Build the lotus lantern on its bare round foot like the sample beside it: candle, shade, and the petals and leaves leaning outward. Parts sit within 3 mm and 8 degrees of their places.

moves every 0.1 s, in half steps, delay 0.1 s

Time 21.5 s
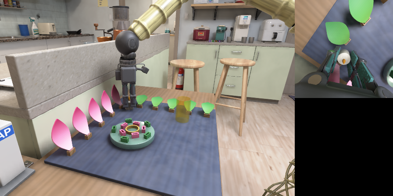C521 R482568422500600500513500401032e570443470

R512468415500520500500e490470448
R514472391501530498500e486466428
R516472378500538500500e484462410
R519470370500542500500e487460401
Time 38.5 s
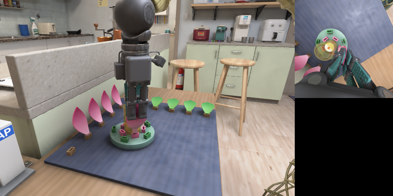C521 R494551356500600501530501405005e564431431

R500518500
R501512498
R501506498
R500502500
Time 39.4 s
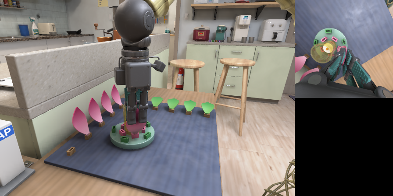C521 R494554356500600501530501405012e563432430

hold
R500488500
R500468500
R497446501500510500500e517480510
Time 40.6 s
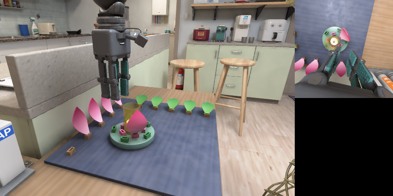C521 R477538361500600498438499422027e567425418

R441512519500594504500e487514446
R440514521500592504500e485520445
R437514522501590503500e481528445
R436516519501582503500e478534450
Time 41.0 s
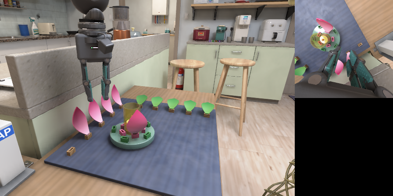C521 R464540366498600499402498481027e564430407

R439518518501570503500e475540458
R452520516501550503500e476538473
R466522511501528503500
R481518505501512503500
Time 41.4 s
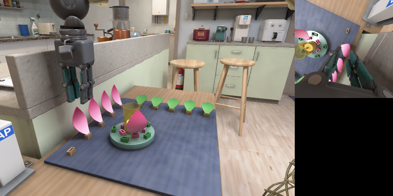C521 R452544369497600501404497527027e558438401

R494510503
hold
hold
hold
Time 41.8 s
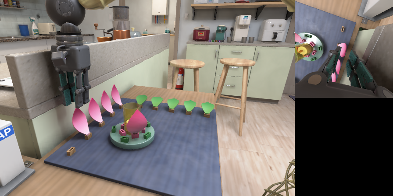C521 R450546370496600501405496530027e558439400

R500500500
hold
R500510500
R500530500
R500544500498500499500
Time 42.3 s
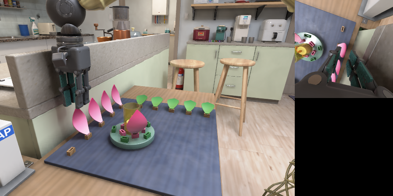C521 R450549370496600501405496530027e557440400

R500546500
R502540501
R503530499
R500518500
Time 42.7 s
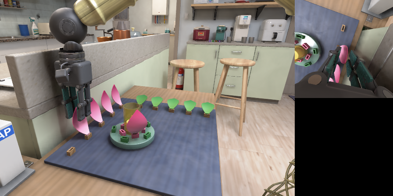C521 R451558370497600500405497530027e555444400

hold
hold
R501498498500500500481
hold
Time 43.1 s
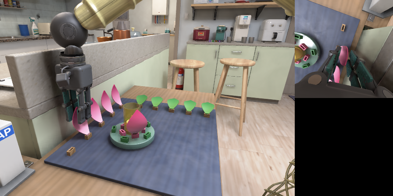C521 R450559370496600500405496530025e554445400

R500500500
hold
hold
hold
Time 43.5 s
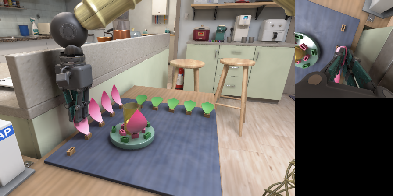C521 R450559370497600500405497530007e554445400

R500486500
R503470499500498500500
R515462495500488500500
R532462488500474500500e522460517
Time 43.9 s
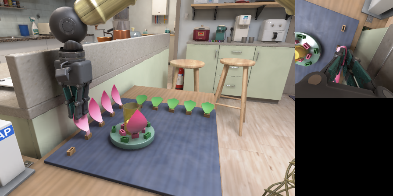C521 R452554370497600500404497526007e556441400

R554466482501450498500e526452531
R567468479502428497500e530450540
R577472475500414496500
R577476475500414496500
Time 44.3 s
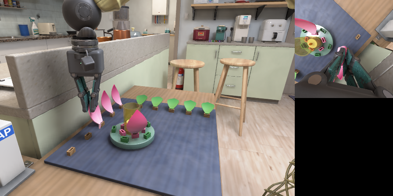C521 R465548365498600500403498478007e562431408

R573482477500428496500
R560492479502450497500
R537510487502474497500e504496514
R515524495e493510508
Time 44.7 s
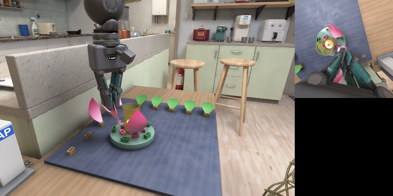C521 R478546361499600501419500441007e567425413

R503520499
R500508500498500499500
R501500498
R500500500500500500500
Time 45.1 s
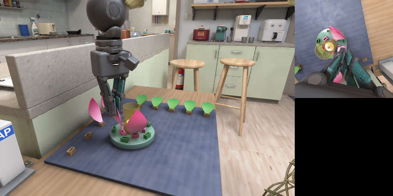C521 R478549361500600500419500441007e566427414

hold
hold
R501504498501500498500
R501508498502500497500
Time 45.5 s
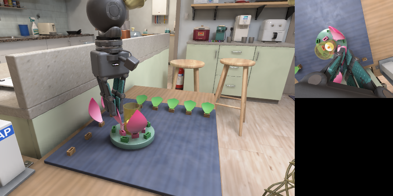C521 R478549361501600500419501441007e565427413

R499512497
R498510499501500498500
R500514500
R502518501
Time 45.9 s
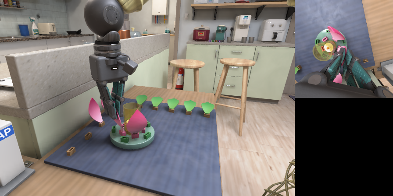C521 R478552361502600501419503441007e564429412

R503514499
R500506500
hold
hold
R500502500500500500520
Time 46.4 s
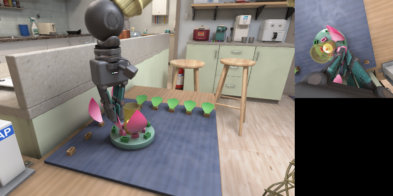C521 R478554361502600501419503441007e563430412

hold
hold
hold
R500488500
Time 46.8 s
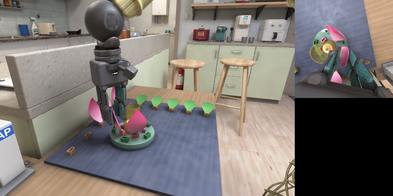C521 R478554361502600501419503441027e563430412

R500470500
R495452509500506500500
R484444521499520502500
R467454541498540503500e511486513
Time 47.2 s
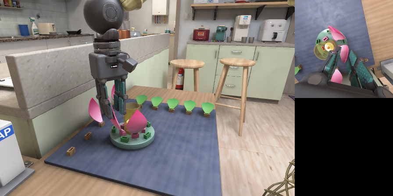C521 R477546362502600501417502444027e566426412

R451476562498562503500e501498510
R442494573498578503500e494508499
R442504573500582504500e491512488
R450510564501570505500e487516486
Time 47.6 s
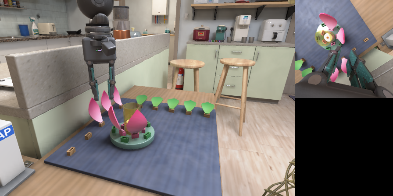C521 R467542376500600499401500490027e565427413

R454512557501556505500e486518488
R463516545502540504500e486520492
R475516532502522504500
R487514518501508503500
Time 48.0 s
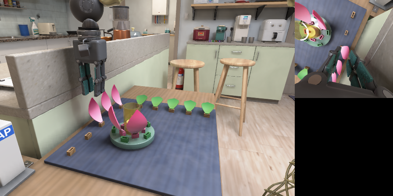C521 R457545387497600501404497528027e562431412

hold
R500502500
R501500498
hold
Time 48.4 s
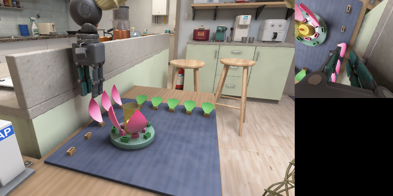C521 R456546388496600501404496529027e562432412

hold
R500520500500502500500
R500540500
R500548500
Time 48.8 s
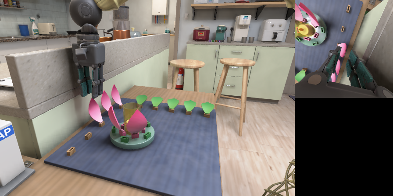C521 R456549389496600501405496530027e560434411

R500544500
R502534501
R500524500
R500514500
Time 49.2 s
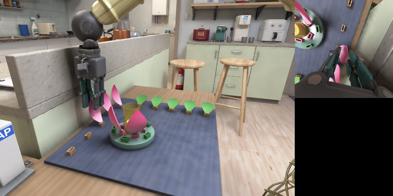C521 R456558389496600501405496530027e558437411

hold
hold
R502498501500500500481
hold
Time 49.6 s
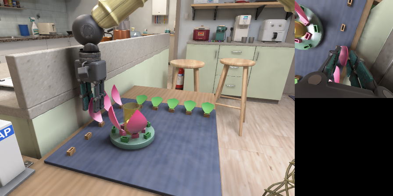C521 R456559389496600501405496530027e558438411

hold
R501500498
hold
hold
hold
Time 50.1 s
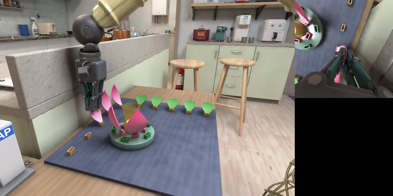C521 R456559389496600501405496530007e558438411

R500486500
R503470499e509486508
R517458491500506500500
R536456481498514499500
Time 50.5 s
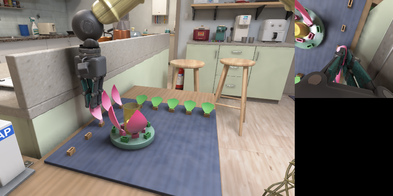C521 R458554388496600501405496532007e560434411

R560458467499526497500
R578460459499538495500
R580470460499536495500e549442463
R570484466499526495500e538456473
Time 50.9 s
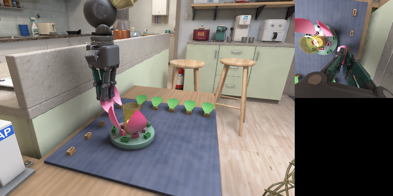C521 R473546380499600500415499553007e571421404

R543508481499516497500e519482483
R517522491e499502493
R504520498e492508498
R500508500
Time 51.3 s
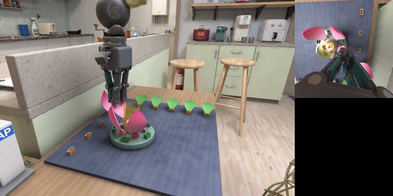C521 R479549378500600500419500559007e573419401

hold
hold
hold
hold
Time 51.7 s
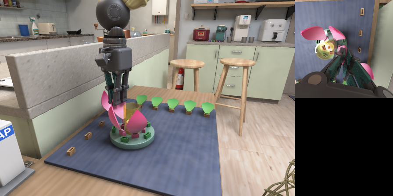C521 R479549378500600500419500559007e572419401

hold
R499504502
R499508502
R499510502498500499500
R500512500
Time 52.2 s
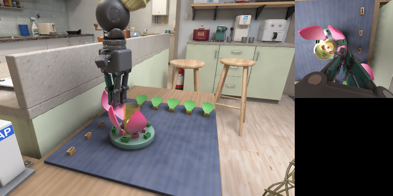C521 R479550378500600500419500559007e572420402

R500516500
R501518498
R501512498
R500506500
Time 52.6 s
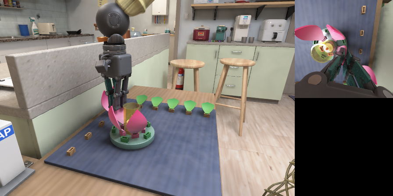C521 R478554378500600499419501559007e570422401

hold
hold
R501502498500500500520
hold
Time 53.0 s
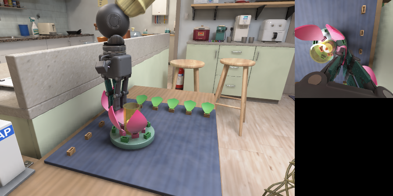C521 R478554378500600499419501559007e570422401

hold
R500500500
R500494500
R500476500
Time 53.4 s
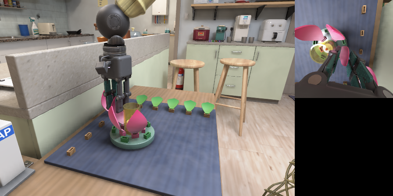C521 R479554378500600499419501559027e570422401

R498452503500498500500
R491430520502492501500
R477422540502484501500e519478539
R461456572502474501500e496502564
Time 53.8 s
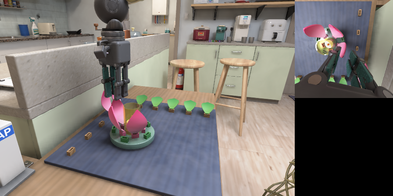C521 R476540382500600500415500553027e574417405

R445496600502466504500e476524578
R445526600502468504500e467536573
R454532584502476504500e470540561
R467530557501484503500e476534542
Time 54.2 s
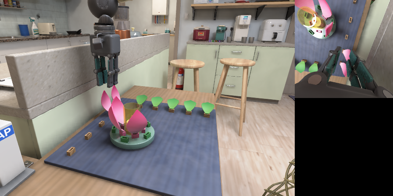C521 R465543402497600501406497533027e568424421

R479526536501492503500
R490518517
hold
hold
